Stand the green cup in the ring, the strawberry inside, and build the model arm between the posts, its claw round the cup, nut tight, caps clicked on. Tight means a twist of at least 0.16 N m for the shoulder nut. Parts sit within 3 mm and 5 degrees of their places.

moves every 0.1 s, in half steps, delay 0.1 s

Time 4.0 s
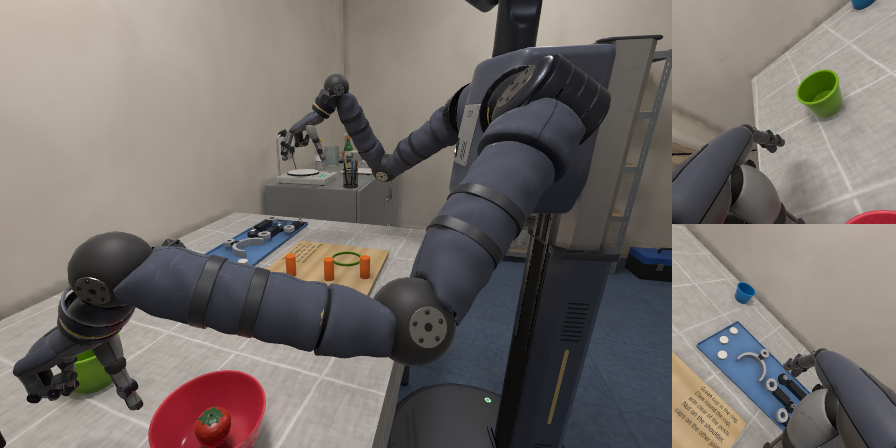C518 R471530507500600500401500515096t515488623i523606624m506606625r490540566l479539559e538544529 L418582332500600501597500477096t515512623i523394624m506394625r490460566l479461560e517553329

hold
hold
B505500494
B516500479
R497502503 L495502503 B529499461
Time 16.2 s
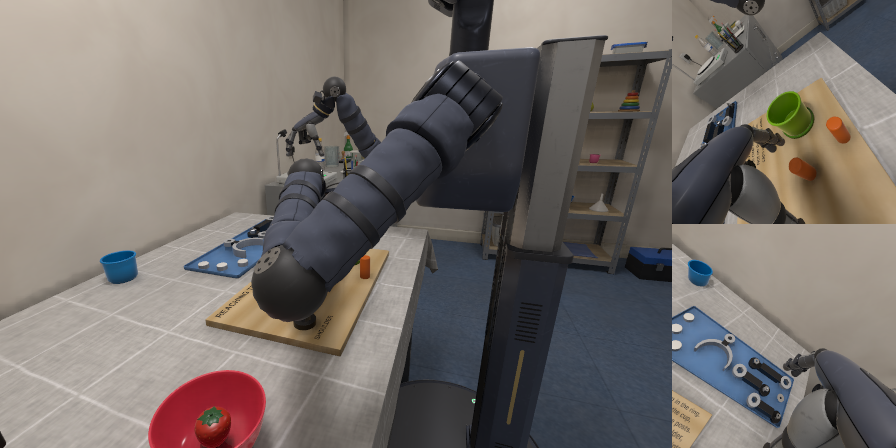C518 R470530532500600500405500532096t515488623i523606624m506606625r490540566l479539559e540544542 L488578439500600500481500402096t515512623i524394624m506393625r490460566l478461560e483546338

L465508398498520498500
L465508398500522498500
L464508396500522500500
L466510396500522500500
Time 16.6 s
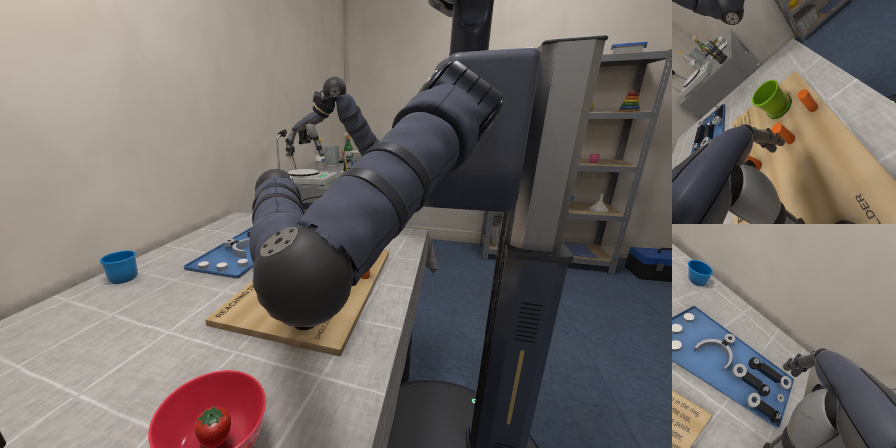C518 R470530532500600500405500532096t515488623i523606624m506606625r490540566l479539559e539544542 L480579416501600500466500406096t515512623i524394624m506393625r490460566l478461560e490533319

L465510398500522500500
L465508398498522500500
L465508398498522500500
L465508398500522500500
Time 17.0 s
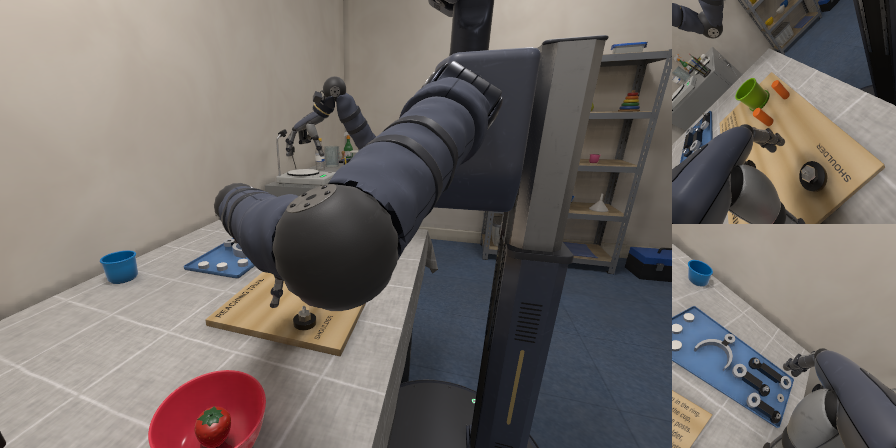C518 R470530531500600500405500532096t515488623i523606624m506606625r490540566l479539559e539544542 L473581394500600500451500413096t515512623i524394624m506393625r490460566l479461560e497521308

L465508398500522502500
L466508396498522502500
L466510396498522500500
L463510398500520500500
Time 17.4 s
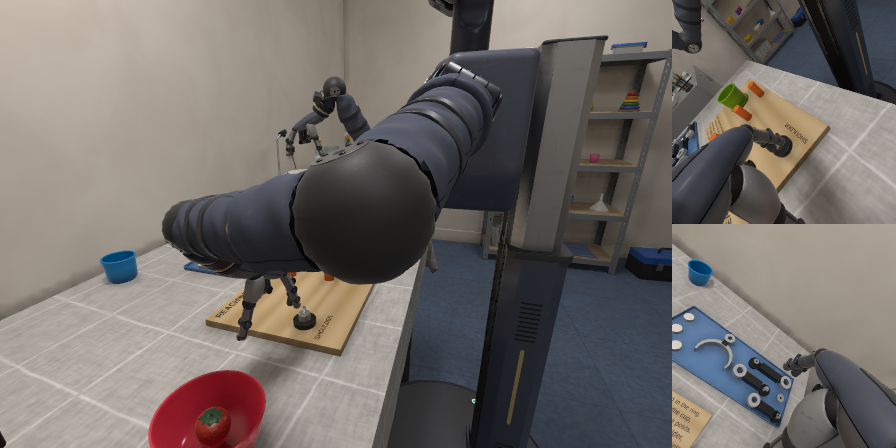C518 R470530531500600500405500532096t515488623i523606624m506606625r490540566l479539559e540544542 L465583371500600500438500422096t515512623i524394624m506393625r490460566l478461560e502514303

L463508398500520500500
L467508400498522500500
L468508405498522500500
L473506420498518502500
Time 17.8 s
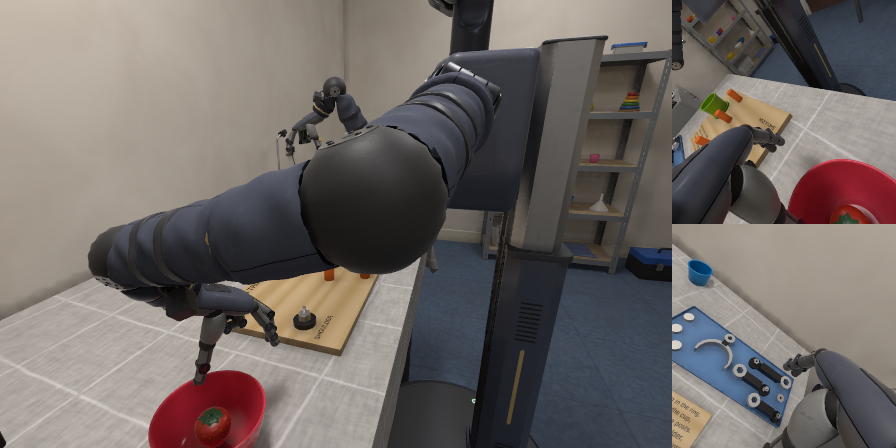C518 R470530531500600500405500532096t515488623i523606624m506606625r490540566l479539559e540544542 L457584349500600501427501432096t515512623i524394624m506393625r490460566l478461560e503512302

L480504442498512502500
L489504467498508500500
L495502487
hold
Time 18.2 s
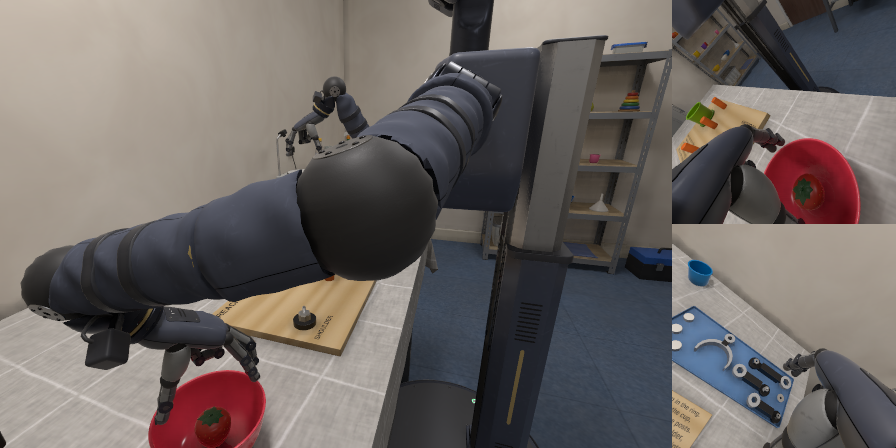C518 R470530531500600500405500532096t515488623i523606624m506606625r490540566l479539559e539544542 L453585336500600501420501440096t515512623i524394624m506393625r490460566l478461560e501514303

hold
hold
L497506503t500492501i500514501m500509500
L497514505500500502500t500489501i500517501m500512500
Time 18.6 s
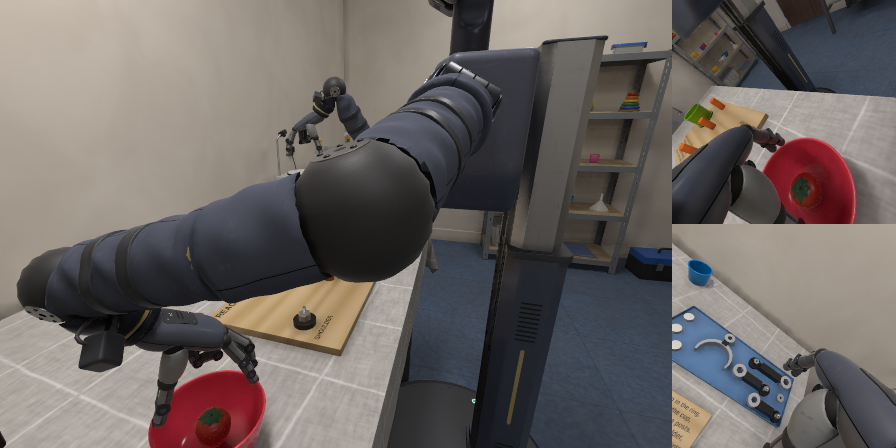C518 R470530532500600500405500532096t515488623i523606624m506606625r490540566l479539559e539544542 L453586335500600500420500440096t515512623i524394624m506393625r490460566l478461560e501514303

L497528505t500488501i500515501m500512500
L497540503t500488500m501512500e492516508
L500544502t500488500i500507500m501512500e488514510
L500540500t500495500i500505500m500505500e492516508
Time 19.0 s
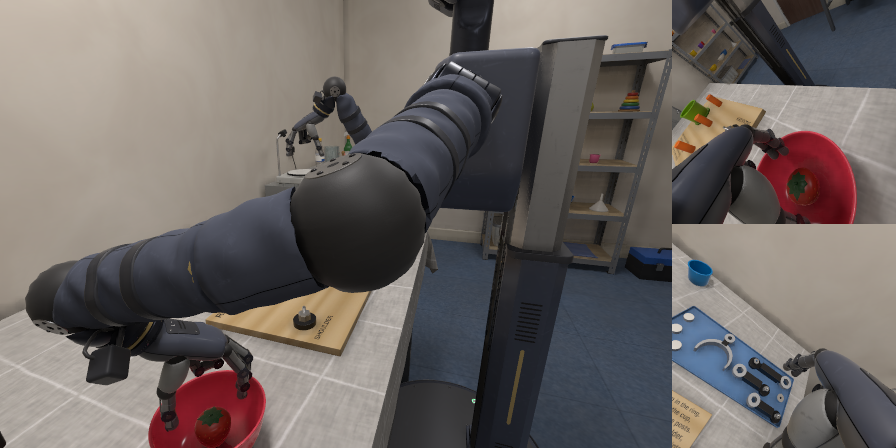C518 R470530532500600500405500532096t515488623i523606624m506606625r490540566l479539559e539544542 L452591336500600500420500440073t515498625i524412625m506408625r490460566l478461560e500517305

L500532500t500495500i500504500m500505500
L500520500t500496500m500502500l500500499
L500510500t500498500
Lt500497500i500502500m500502500
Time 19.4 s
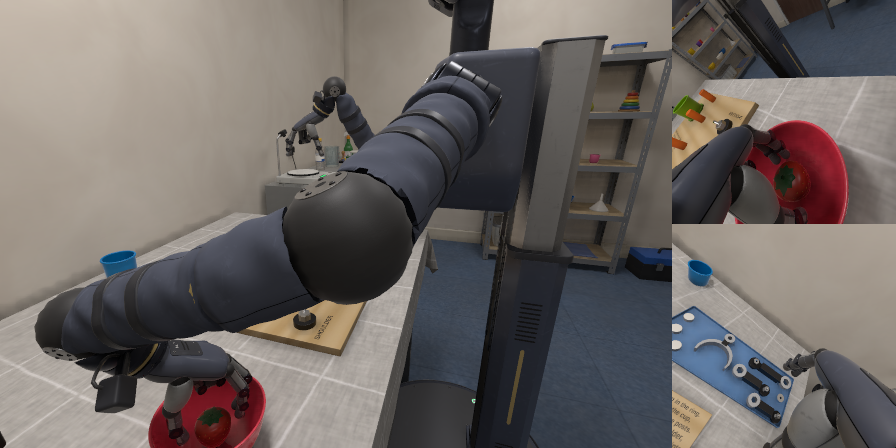C518 R470530531500600500405500532096t515488623i523606624m506606625r490540566l479539559e540544542 L452598336500600500420500440058t515490624i524417625m506416625r490460566l478461560e499520306

Lt500501500i500499500m500501500l501500500
Li500499500
Lt500497500i500504500m500504500
Lt500495500m500505500
Li500505500m500505500
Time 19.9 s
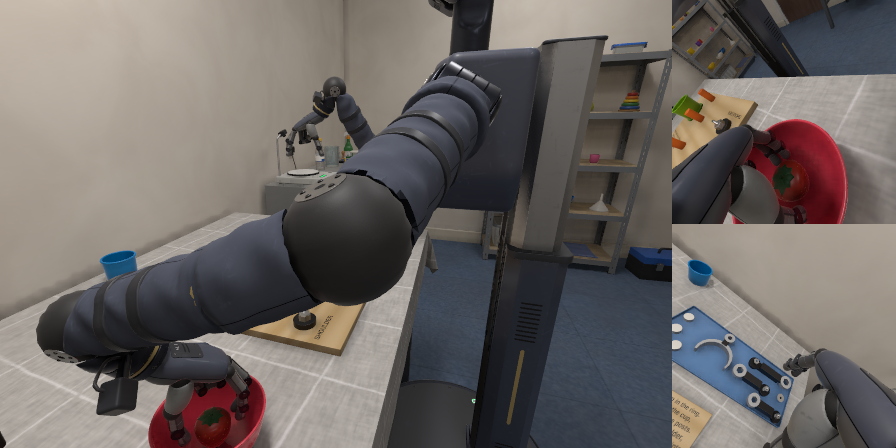C518 R470530531500600500405500532096t515488623i523606624m506606625r490540566l479539559e540544542 L452599336499600500420500440056t515489624i524418625m506418625r490460566l479461559e499520306

Lt500496500i500505500m500505500
Lt500496500i500505500m500505500
Lt500496500i500505500m500505500
Lt500501500i500499500m500505500
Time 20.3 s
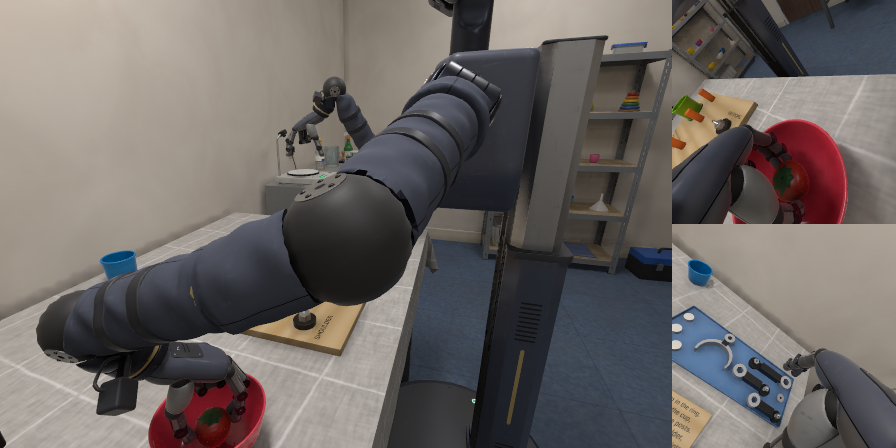C518 R470530532500600500405500532096t515488623i523606624m506606625r490540566l479539559e540544542 L452599336499600500420500440044t515484625i524424625m506425625r490460566l479461559e499520306

Lt500497500i500501500m500501500
Lt500492499i499503499m500502499r500500499l500500499
Lt501486498i499506499m500504498r500500497l500500497
Ll501500497
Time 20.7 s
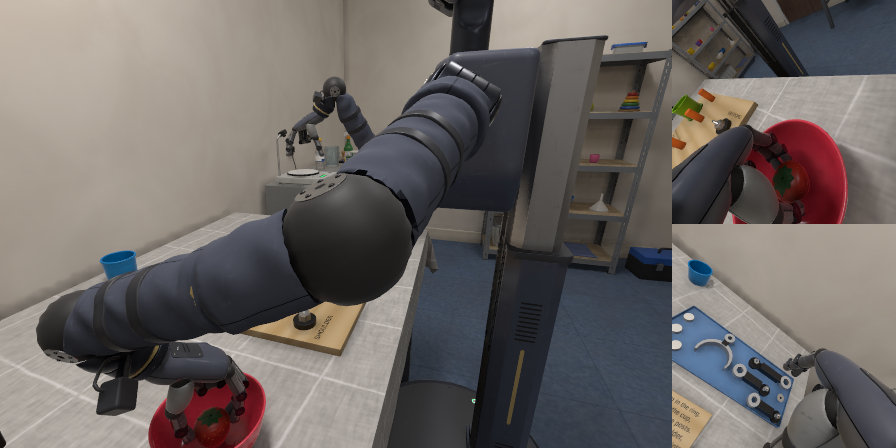C518 R470530532500600500405500532096t515488623i523606624m506606625r490540566l479539559e540544542 L452599336499600500420500440042t515483625i524425625m506426625r490460565l479461559e499520306

Li500507499m500506498r500500497
Lr500500497l501499497
hold
Lr500500497l500500498
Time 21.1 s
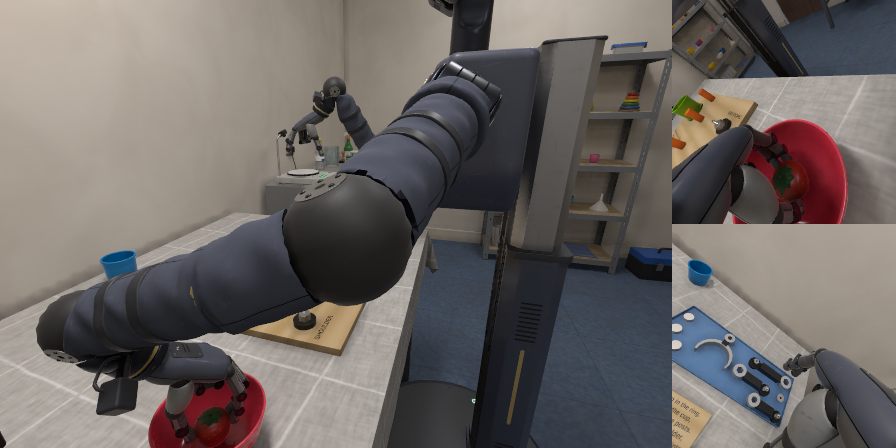C518 R470530532500600500405500532096t515488623i523606624m506606625r490540566l479539559e540544542 L452599336499600500420500440041t515482624i524426625m507427625r490460561l479461555e499520306

Lr500499497l500500498
hold
L502496500
L502482500t501488498r500499498l500499499
L500462500
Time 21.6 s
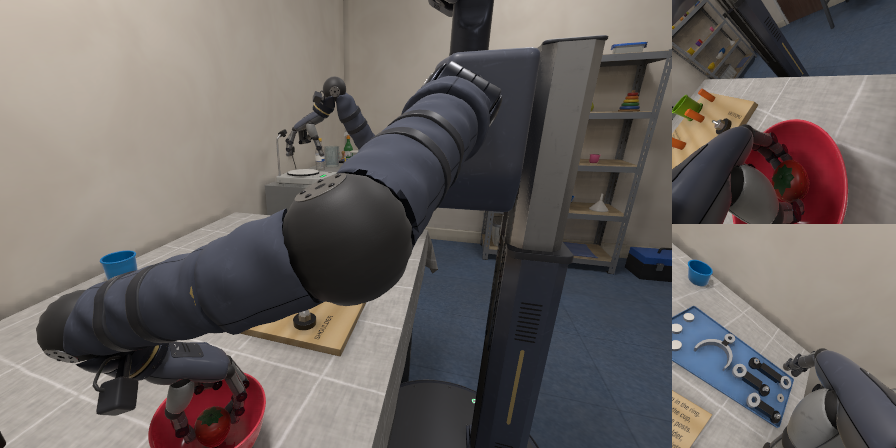C518 R470530531500600500405500532096t515488623i523606624m506606625r490540566l479539559e540544542 L452598336499600500420500440041t515482624i524426625m507427625r490459558l479460553e499520306

L499434504
L499414512500498500500r499499499l500499499
L500418537500496500500
L502434566500492498500
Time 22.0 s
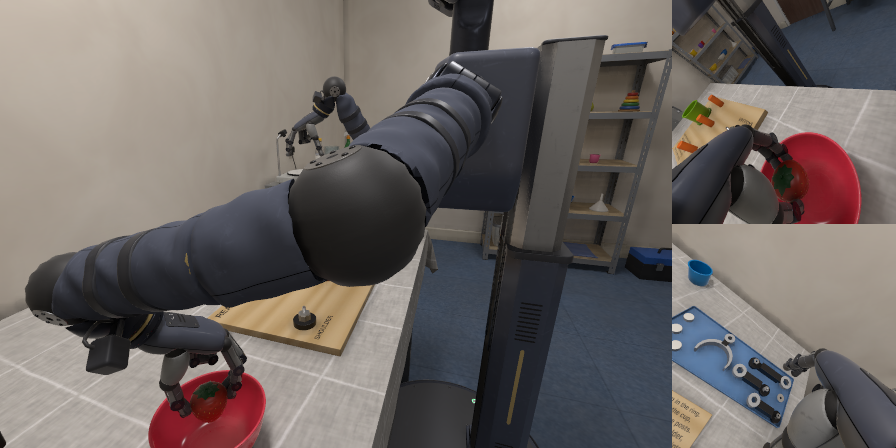C518 R470530531500600500405500532096t515488623i523606624m506606625r490540566l479539559e539544542 L452586337499600500420499440041t515482624i524426625m507427625r490459557l478459552e500514304

L505458587500490498500
L513478599500490500500
L530488597500490500500
L547490592502488500500
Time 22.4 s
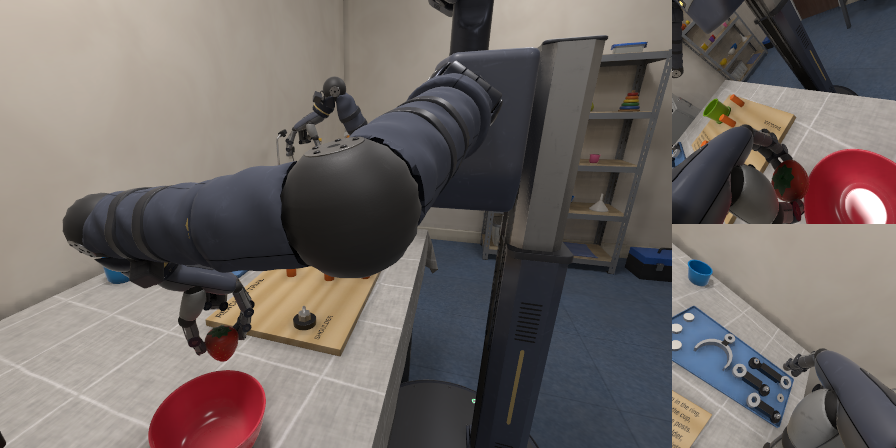C518 R470530532500600500405500532096t515488623i523606624m506606625r490540566l479539559e540544542 L453575355499600499424499435041t515482624i524426625m507427625r490458556l478459551e499514305

L561492585502488500500
L569494577502488498500
L574494574502488498500
L577494570500490498500
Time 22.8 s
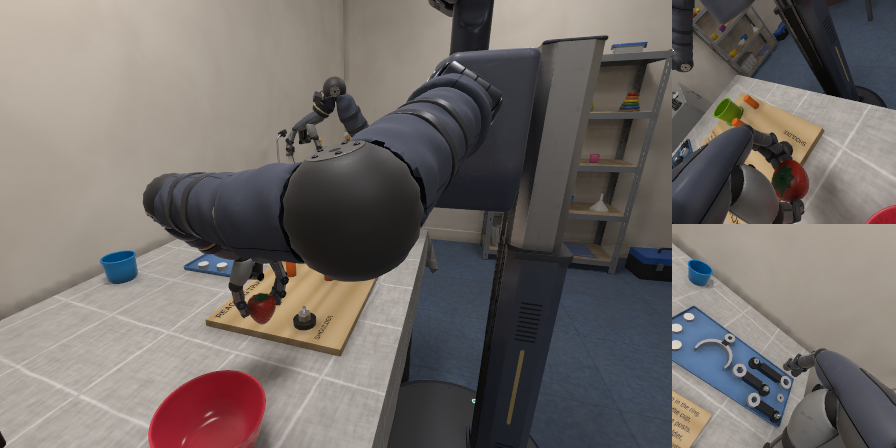C518 R470530532500600500405500532096t515488623i523606624m506606625r490540566l479539559e540544542 L465574374499600499430499429041t515482624i524426625m507427625r490458556l478459551e500514304

L578496566500490500500
L572496563502490500500e498500502
L557496549502492498500
L536496532
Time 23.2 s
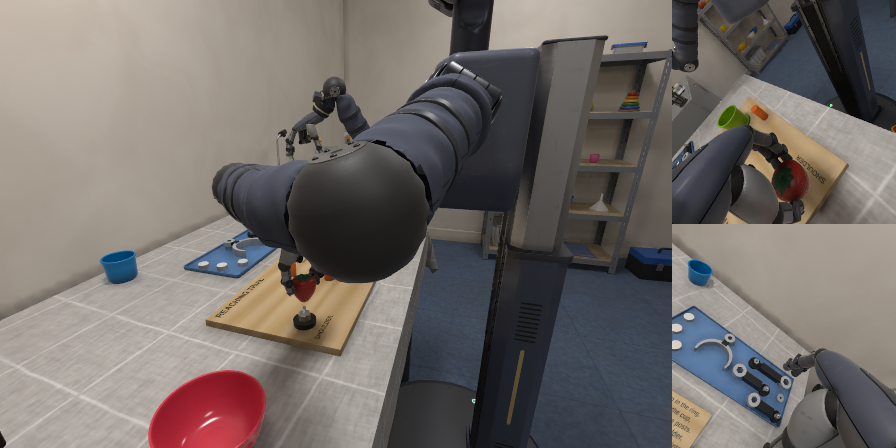C518 R470530532500600500405500532096t515488623i523606624m506606625r490540566l479539559e539544542 L482573388499600499436499423041t515482624i524426625m507427625r490458556l478459551e500514304

L517498514
hold
hold
hold
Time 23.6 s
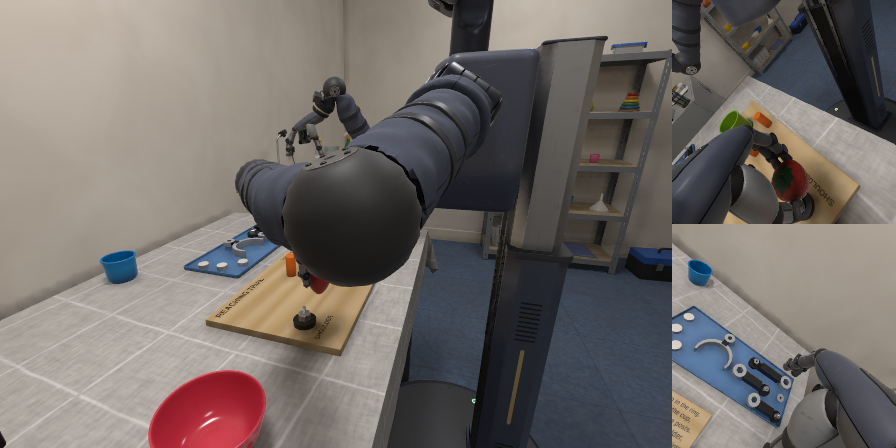C518 R470530532500600500405500532096t515488623i523606624m506606625r490540566l479539559e539544542 L487572393500600500437500422041t515482624i524426625m507427625r490458556l478459551e500515305

B500500498
B500500492
B500500482
B500500472
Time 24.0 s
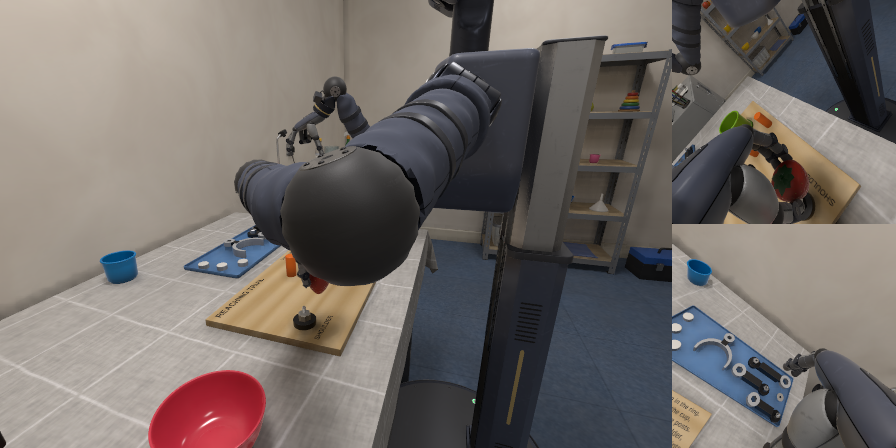C518 R471530532500600500406500533096t515488623i523606624m506606625r490540566l479539559e540544542 L486572393500600500436500423041t515482624i524426625m507427625r490458556l478459551e499515305

R502500502 L499500504 B500500463
R503500503 B500500454
B500500447
B500500440
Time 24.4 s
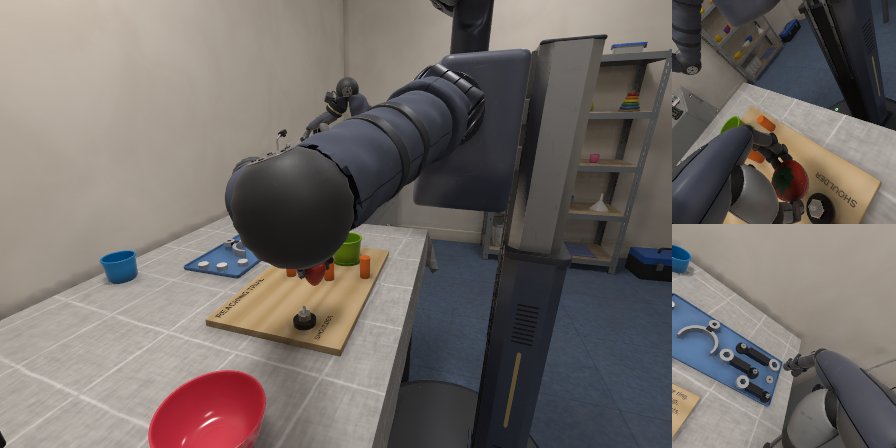C518 R483530543500600500410500543096t515488623i523606624m506606625r490540566l479539559e553544545 L483572403500600500429500430041t515482624i524426625m507427625r490458556l478459551e486516314

L502498500 B500500434
R502500502 B501500429
B501500425
B501500421
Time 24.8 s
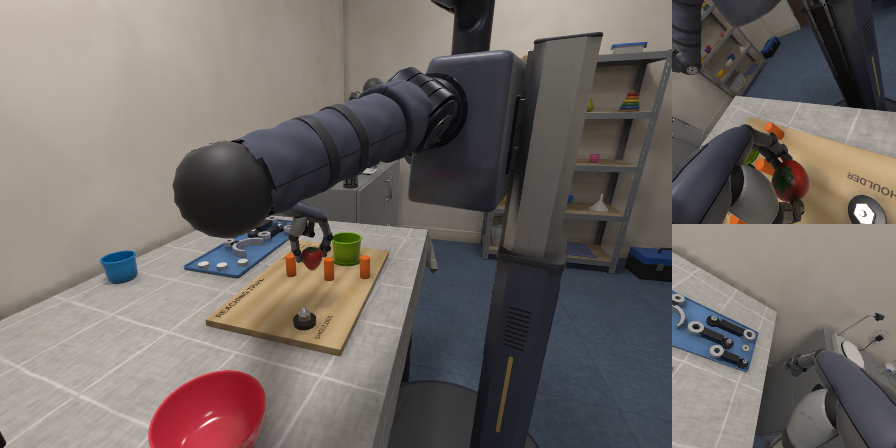C518 R509530558500600500420500559096t515488623i523606624m506606625r490540566l479539559e578544547 L482572421500600500416500445041t515482624i524426625m507427625r490458556l478459551e467516333

B500500419
B500500419
B500500419
L500500500 B501500420
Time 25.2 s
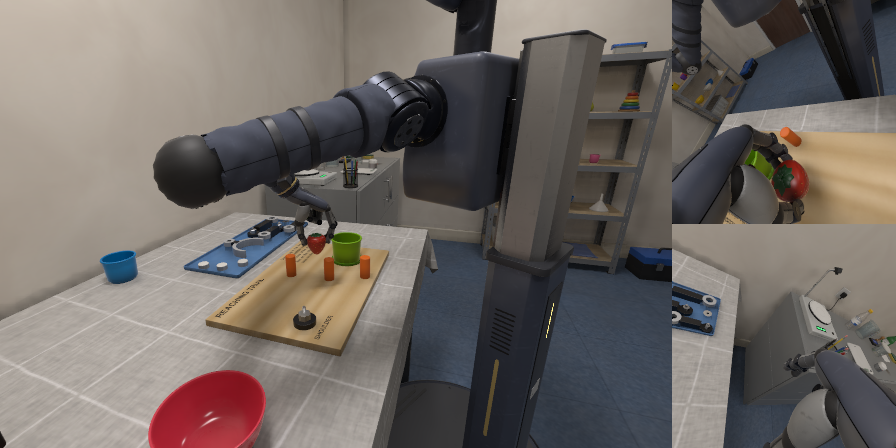C518 R543530570500600500436500577096t515488623i523606624m506606625r490540566l479539559e607544542 L484572443500600500406500467041t515482624i524426625m507427625r490458556l478459551e448516361

B501500423
B501500427
B501500431
B500500437
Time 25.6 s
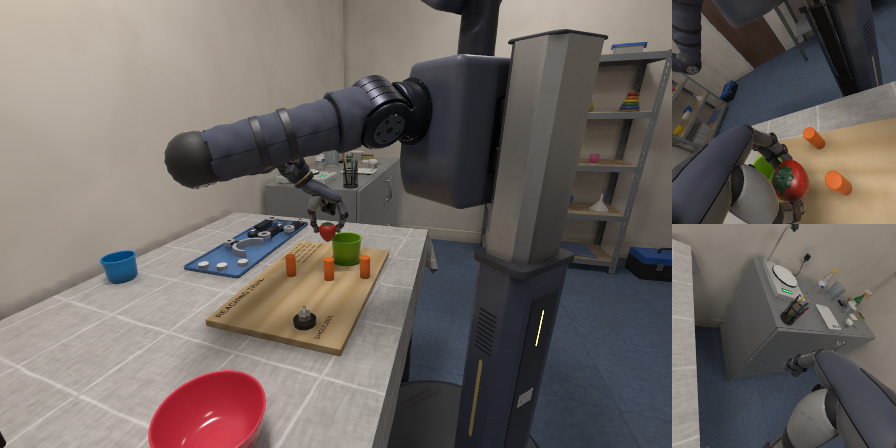C518 R578530573500600500456500590096t515488623i523606624m506606625r490540566l479539559e634544531 L491572463500600500401500490041t515482624i524426625m507427625r490458556l478459551e437516392

B500500444
B501500451
B501501459
R496500501 L498500500 B500501468
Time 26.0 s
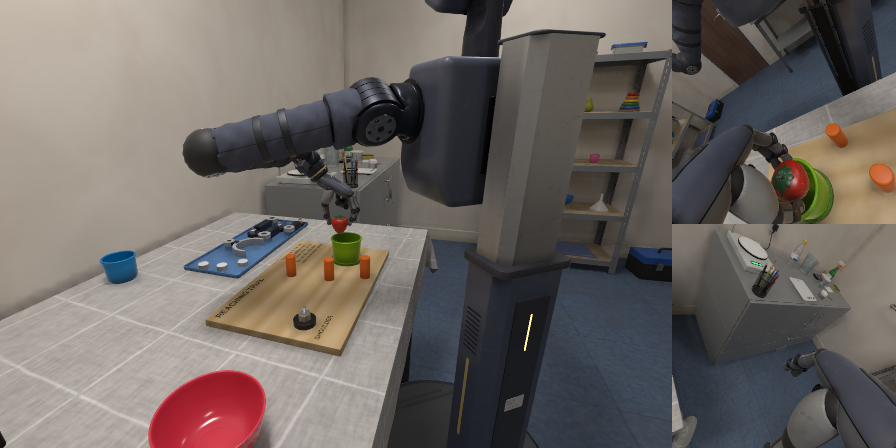C518 R604530570500600500472500596096t515488623i523606624m506606625r490540566l479539559e652544519 L499572477500600500400500507041t515482624i524426625m507427625r490458556l478459551e434516416

B500501477
B500501487
L498500498
R498500500
